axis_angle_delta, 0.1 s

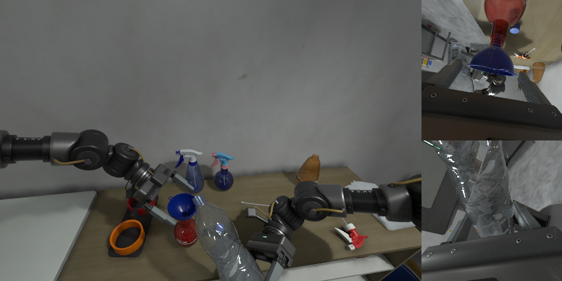R 287 -65 145, -84 53 -13, 43 50 -76, 77. L 453 125 186, -18 -80 -58, 98 -22 0, 110. Camera 130 8 629, 83 8 -56, 10 -100 0

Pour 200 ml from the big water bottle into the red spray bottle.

right position: 0.7 1.0 1.8; rotation: -0.69 0.71 -0.12 12.8; gripper: 7.1
left position: 0.3 3.4 1.8; rotation: -0.86 0.07 0.51 3.0
